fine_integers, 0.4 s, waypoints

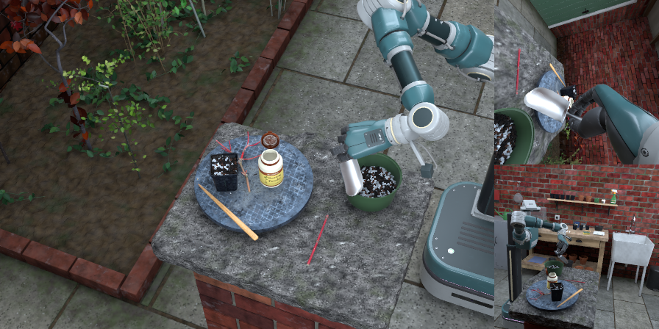R 474 -404 189, -31 -58 -75, 75 -64 18, 6, tips 15 35 124, 24 55 126, 7 57 125, -10 43 56, -22 42 51. Camera 1463 -123 1416, -55 -30 -78, -40 91 -7
47391,-40394,18862,23834,10085,-7527,644,1539,3478,12407,2357,5516,12565,680,5729,12477,-1003,4314,5565,-2181,4172,5091

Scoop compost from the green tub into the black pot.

41819,-40060,19053,20972,11451,-9182,0,1721,5313,11751,2200,4720,12209,604,5049,12152,-1016,4343,5546,-2127,4127,5177
